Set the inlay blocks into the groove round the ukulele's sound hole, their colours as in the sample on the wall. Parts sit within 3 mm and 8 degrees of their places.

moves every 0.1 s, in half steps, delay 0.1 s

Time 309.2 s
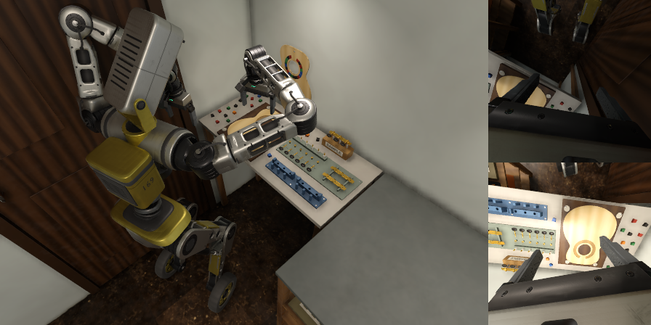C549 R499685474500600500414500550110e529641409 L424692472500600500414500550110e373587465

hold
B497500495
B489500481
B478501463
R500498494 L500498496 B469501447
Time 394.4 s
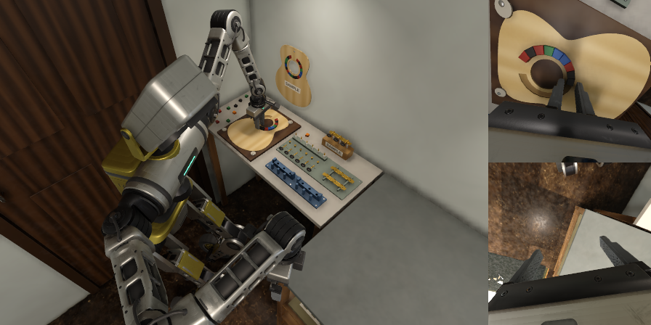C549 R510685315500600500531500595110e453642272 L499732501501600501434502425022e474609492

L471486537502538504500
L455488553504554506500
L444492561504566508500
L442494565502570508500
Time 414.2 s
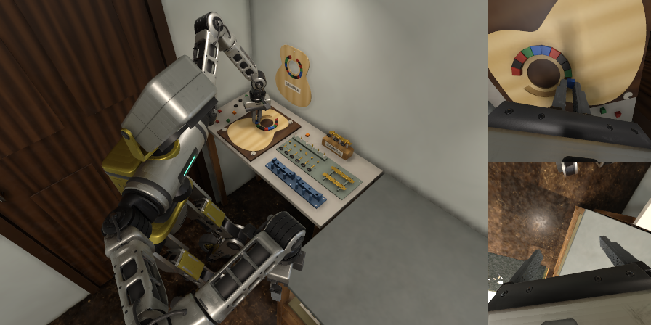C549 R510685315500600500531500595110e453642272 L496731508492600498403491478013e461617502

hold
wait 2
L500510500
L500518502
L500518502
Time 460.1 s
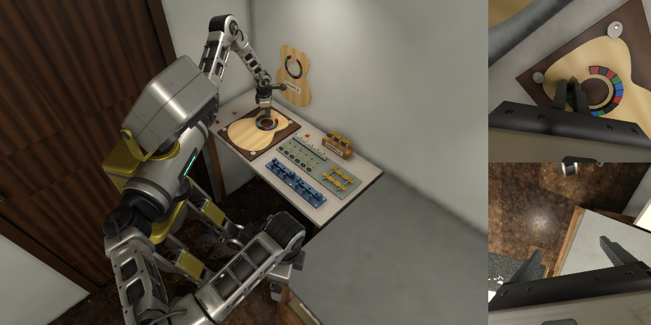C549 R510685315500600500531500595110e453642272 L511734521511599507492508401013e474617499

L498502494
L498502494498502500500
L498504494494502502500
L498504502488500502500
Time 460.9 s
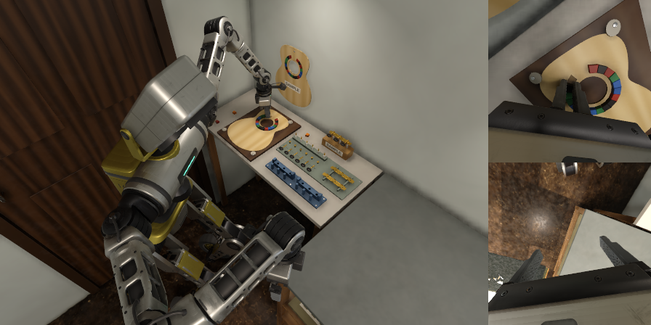C549 R510685315500600500531500595110e453642272 L510735520510599498491499400013e468621503

hold
L500502500502500500512
L500500500
L502498500
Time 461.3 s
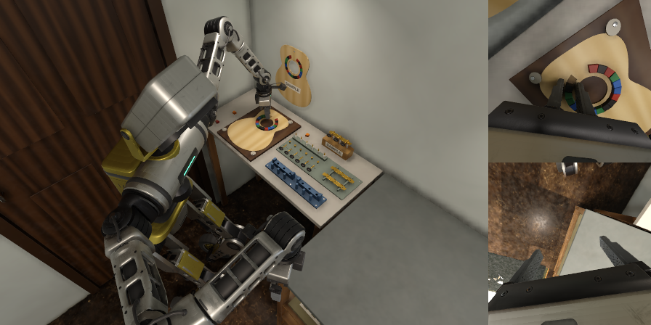C549 R510685315500600500531500595110e453642272 L510735520510599499491500400025e469620503

hold
hold
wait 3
L500486500
L498474500500498500500
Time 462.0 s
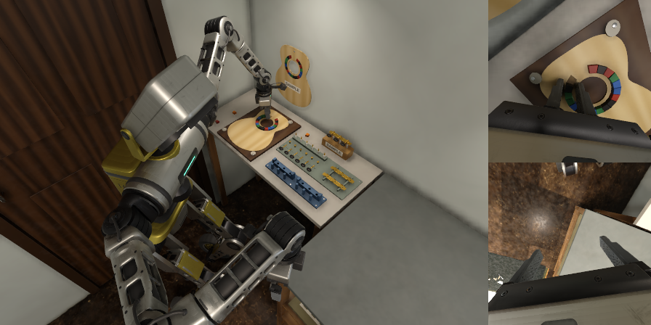C549 R510685315500600500531500595110e453642272 L510735520510599499491500400025e469619502

L484472500498494500500
L466480499498488502500
L436486496498480504500
L408488496498470504500
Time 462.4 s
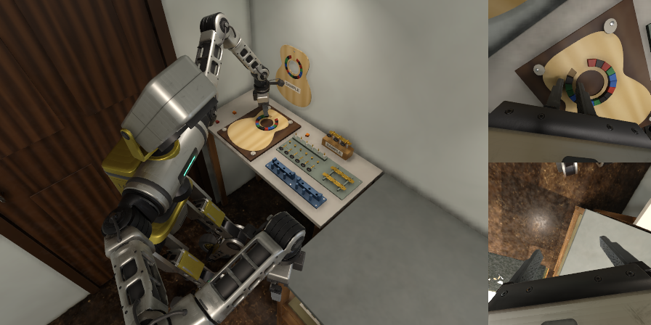C549 R510685315500600500531500595110e453642272 L505729520509600499497499400025e464614500

L390490495498462506500
L382494493498460506500
L380500493498460506500
L378504493498460506500
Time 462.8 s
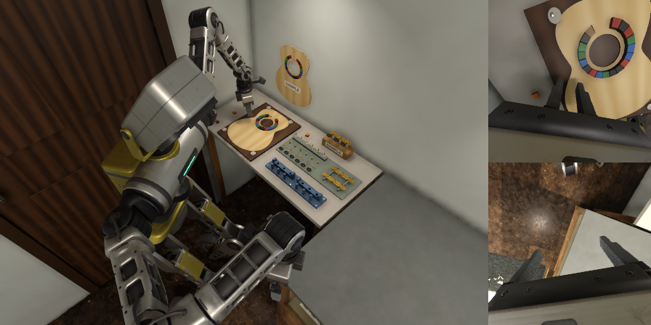C549 R510685315500600500531500595110e453642272 L482728519506600500525498403025e454608496

L378508495498460508500
L384510495500460508500
L402514496500466506500
L426516496500474504500
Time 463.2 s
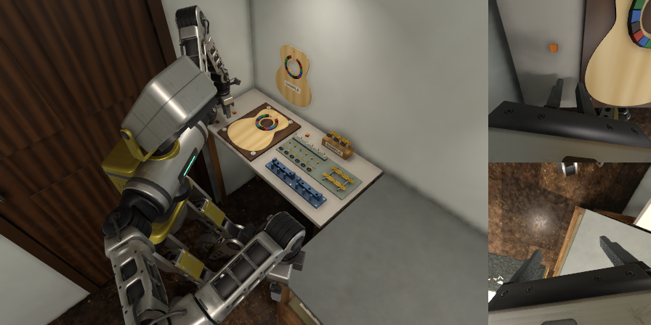C549 R510685315500600500531500595110e453642272 L456730518502600500552499415025e444607495

L454518497500486504500
L476518499500494502500
L490512500500498502500
hold
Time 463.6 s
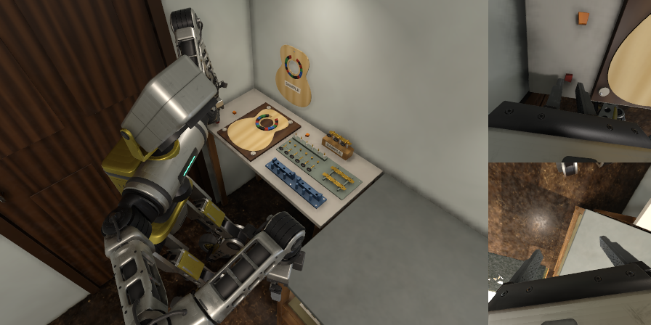C549 R510685315500600500531500595110e453642272 L448733517500600500560500420025e442609497

hold
hold
hold
L500512502500498500500
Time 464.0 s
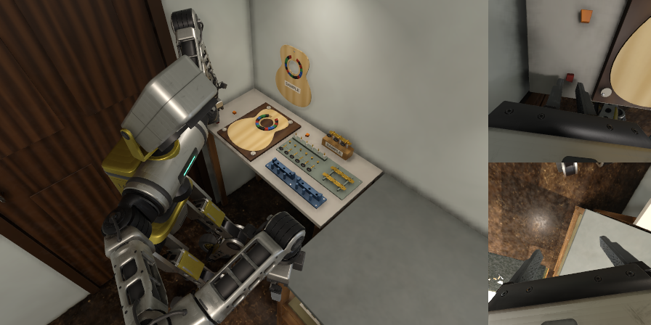C549 R510685315500600500531500595110e453642272 L447733517500600500560500420025e442609497

L500522502500494500500
L500524502
L500518500
L500510500
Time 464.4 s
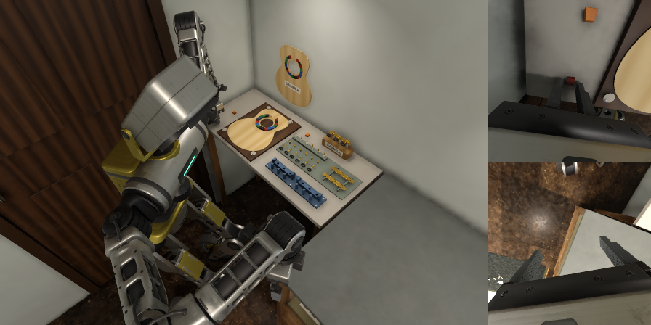C549 R510685315500600500531500595110e453642272 L447738518500600500562500422025e443613500

L500506500
hold
hold
L500500502500500500475
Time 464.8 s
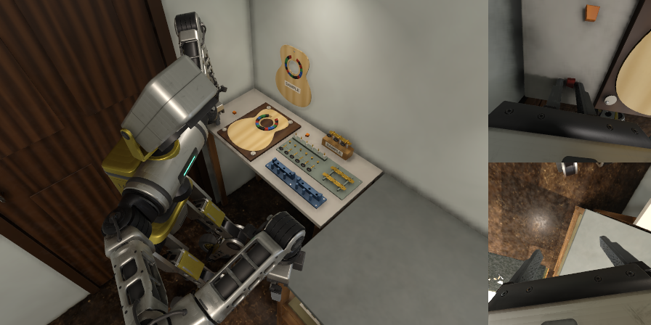C549 R510685315500600500531500595110e453642272 L447739518500600500562500422025e444614500

hold
L500500500
hold
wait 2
L500486500
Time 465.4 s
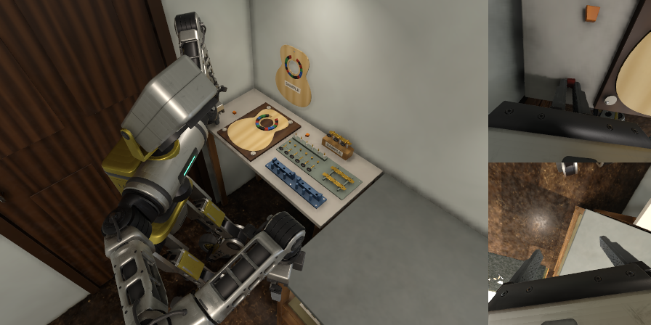C549 R510685315500600500531500595110e453642272 L447739518500600500562500422013e443614500

L502474500500498500500
L510474500500492500500
L522482501500482498500
L542486501502462498500
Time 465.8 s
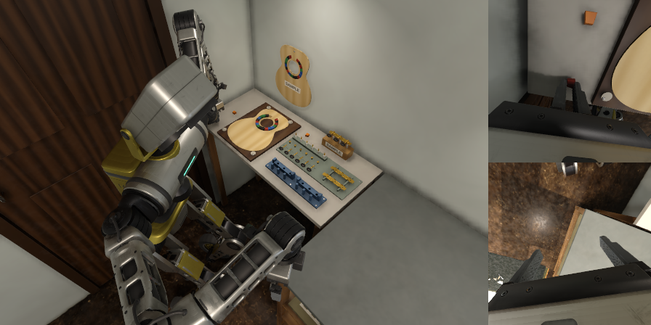C549 R510685315500600500531500595110e453642272 L449734518500600500566500425013e444610497

L562484502502446498500
L574486502502436498500
L578488502502432498500
L578488502502430498500
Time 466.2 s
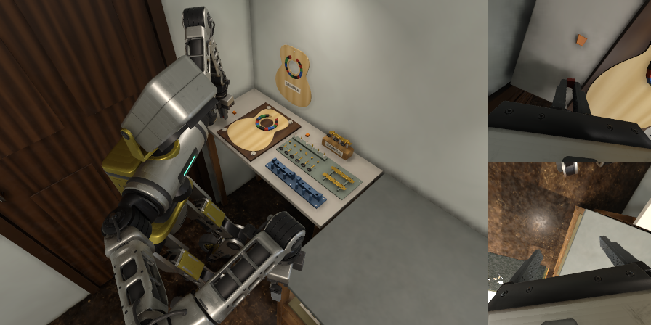C549 R510685315500600500531500595110e453642272 L462731518501600502590500457013e458607495

L580490502502428496500
L580492502502428496500
L580494502502430496500
L580496502502430494500
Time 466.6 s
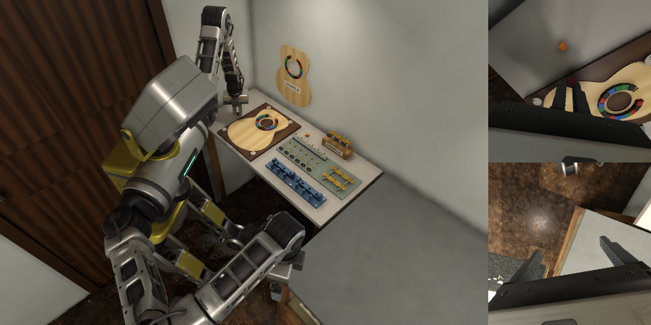C549 R510685315500600500531500595110e453642272 L479729519501600504600499508013e474607490

L578498502500430494500
L578498502500430494500
L580500504502430494500
L580502504502430494500
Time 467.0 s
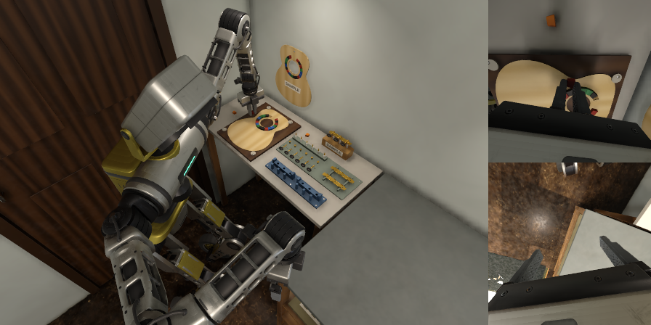C549 R510685315500600500531500595110e453642272 L496729519502600506582495557013e489610483

L576506502500432494500
L564506502500442494500
L548508501500456496500
L530510501500472496500
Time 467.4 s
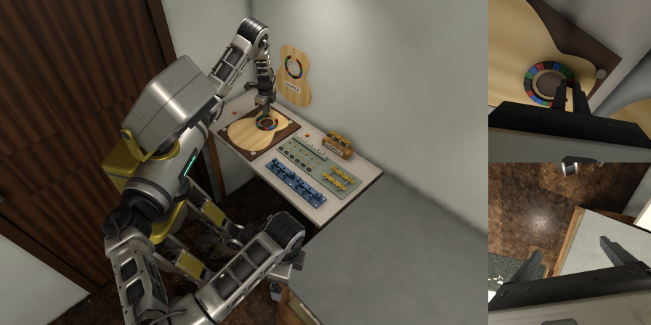C549 R510685315500600500531500595110e453642272 L511730519503600508548492587013e501615476

L516512500500486498500
hold
hold
hold
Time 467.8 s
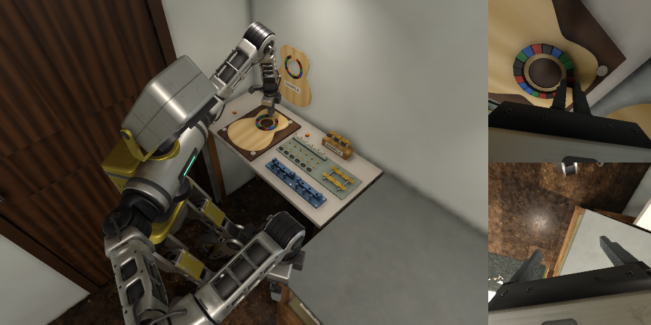C549 R510685315500600500531500595110e453642272 L514732519503600508539492592013e503617476

hold
hold
L500510502
L502518502
L500518502
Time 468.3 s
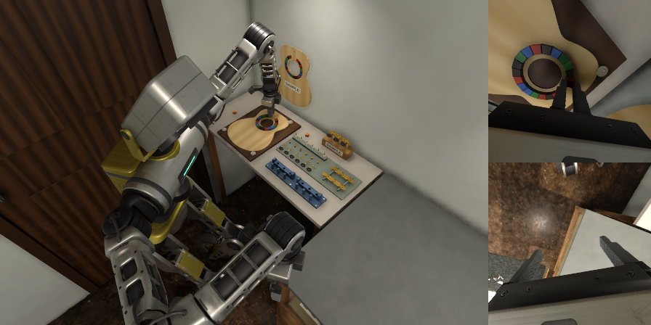C549 R510685315500600500531500595110e453642272 L514733520503600508540492591013e503618477

L498510500
L498504498
L498502496
L496502494498498500500
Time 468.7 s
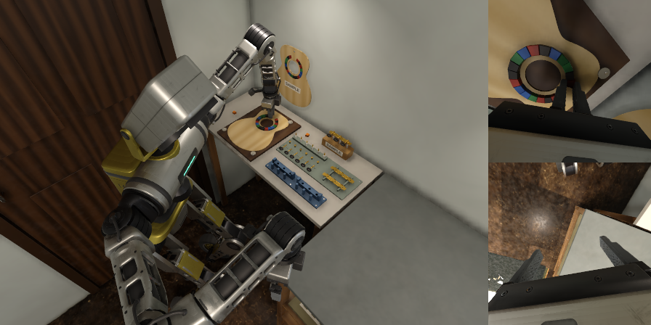C549 R510685315500600500531500595110e453642272 L514735519503600508540491591013e503619478

L496504494494498502500
L498506500490500504500
L500506504486500506500
L500504504490500506500
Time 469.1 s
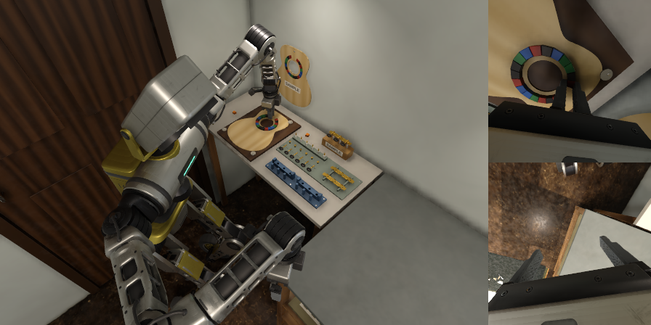C549 R510685315500600500531500595110e453642272 L514735519501600501539499592013e504621479

hold
L500504502
hold
L500504502500500500512
L500502502
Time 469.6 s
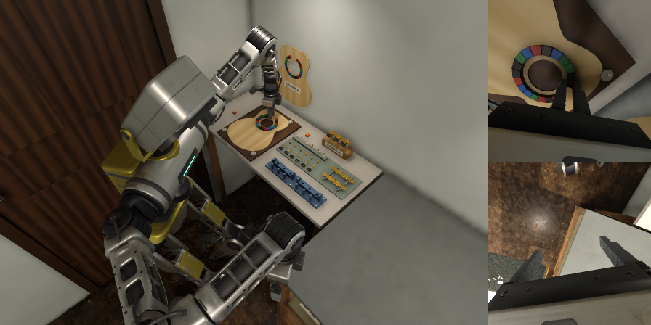C549 R510685315500600500531500595110e453642272 L514735519500600500539500592013e504622479

L500500500
hold
hold
hold
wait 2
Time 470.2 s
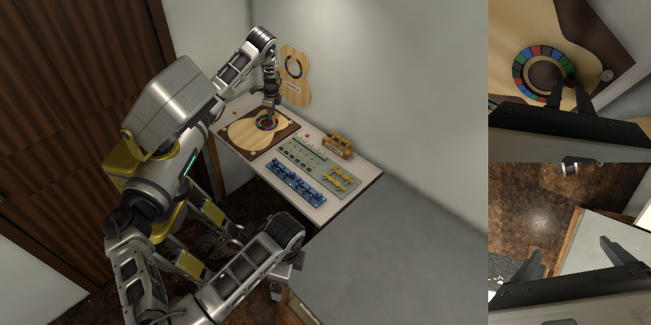C549 R510685315500600500531500595110e453642272 L514735519500600500539500592025e504621479

L500486500
L500472498
L500470488
L499474472500500500515e484466486
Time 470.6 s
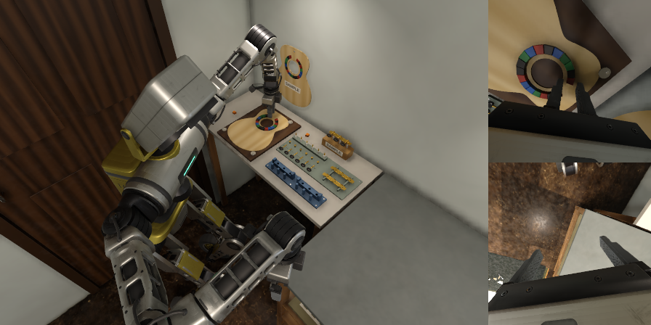C549 R510685315500600500531500595110e453642272 L514731518500600500539500592025e503618476

L499468444e473450479
L500460422e455436477
L500460416e434436496
L500464422e420448518
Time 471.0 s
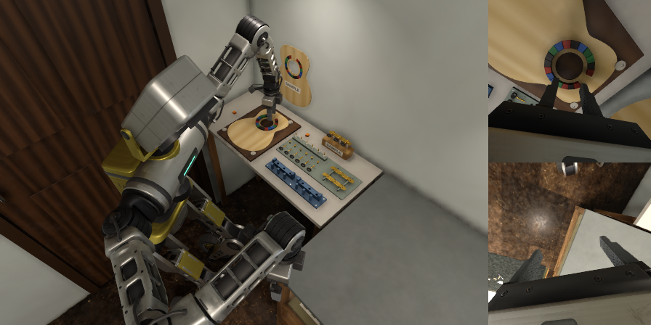C549 R510685315500600500531500595110e453642272 L514723504500600500539500592040e494606473

L500468424e419460526
L500466418e423472524
L502466414e433480520
L500472426e454488515
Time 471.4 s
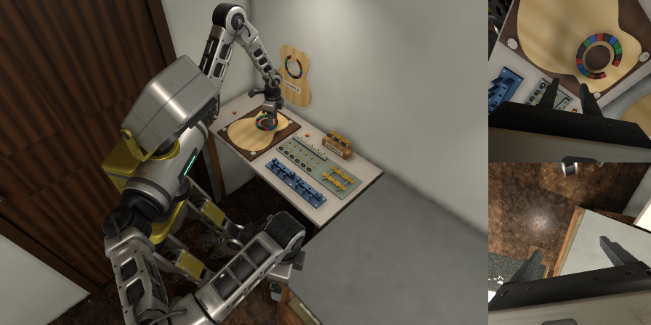C549 R510685315500600500531500595110e453642272 L514716486500600500540500592040e478599478

L499482442e474494509
L501494462e490500508
L501502480e498504506
Le500504504
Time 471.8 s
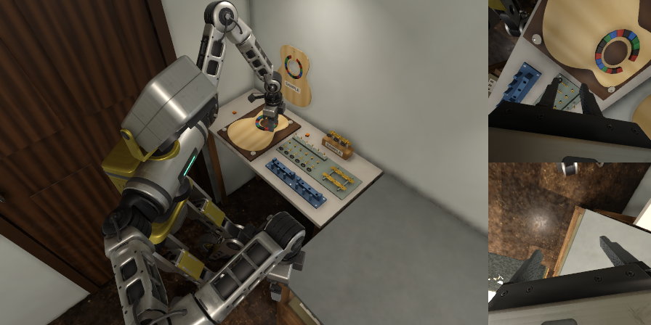C549 R510685315500600500531500595110e453642272 L514714477500600500539500592040e474598479

L498502498
hold
L500500500
hold
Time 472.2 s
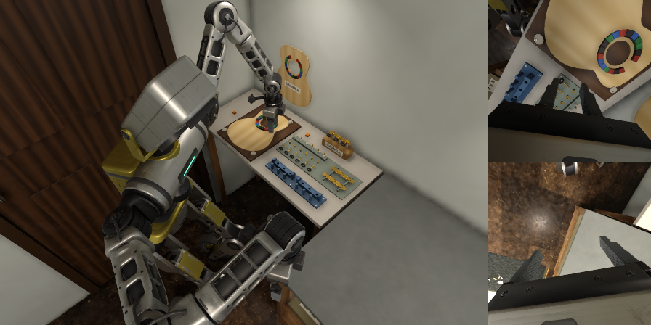C549 R510685315500600500531500595110e453642272 L514714477500600500539500592040e474598479

hold
hold
hold
hold
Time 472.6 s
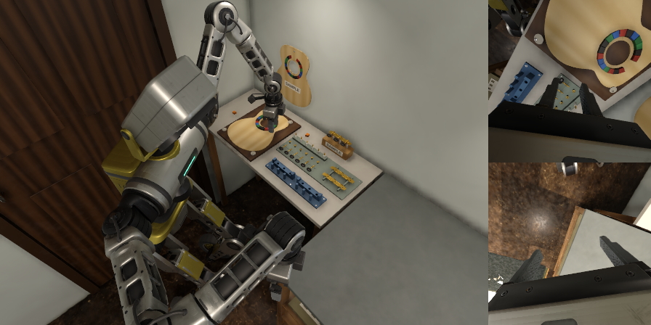C549 R510685315500600500531500595110e453642272 L514714477500600500539500592040e474598479

hold
hold
hold
hold
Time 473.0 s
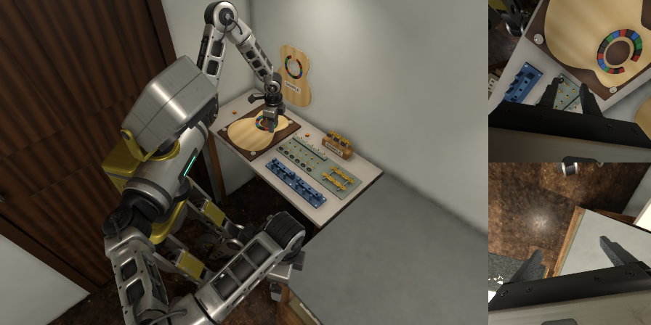C549 R510685315500600500531500595110e453642272 L514714477500600500539500592040e474598479

done
